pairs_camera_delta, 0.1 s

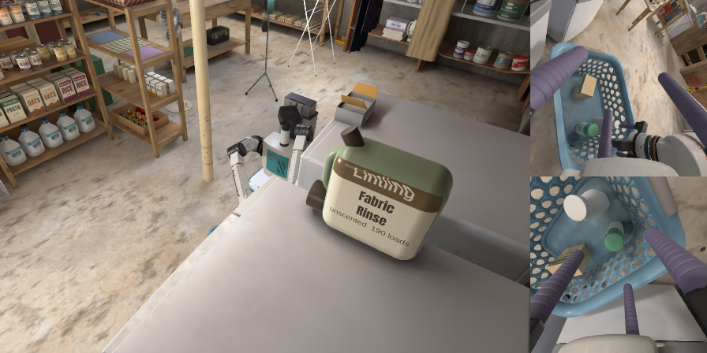R -127 350 2279, -5 76 65, -18 -64 74, 101. L 26 287 2028, -57 77 -30, -58 -63 -52, 116. Camera 2111, 5 -76 -65

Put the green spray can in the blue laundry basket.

R: position x=-15 y=-51 z=+3 rotation rx=+0.6 ry=+0.2 rz=-0.1 grip=+7 | L: position x=+0 y=+0 z=+0 rotation rx=+0.0 ry=+0.0 rz=-0.1 grip=+1
